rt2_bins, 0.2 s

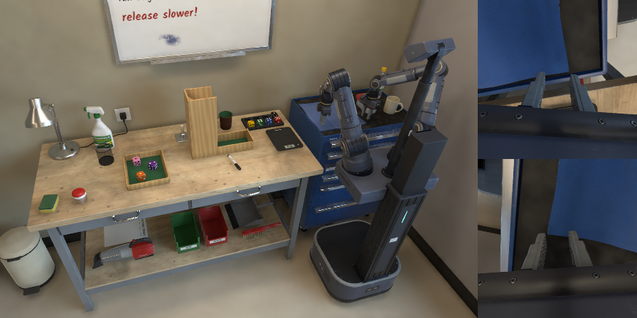R 420 -112 269, -2 5 -100, 94 33 0, 31. L 420 186 273, 0 1 -100, -96 27 1, 34. Base. Camera -1152 1192 1435, 74 -23 -63, -28 -96 3

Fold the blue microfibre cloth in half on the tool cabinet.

0 133 133 127 122 125 131 183 132 125 125 126 129 116 177 128 128 128
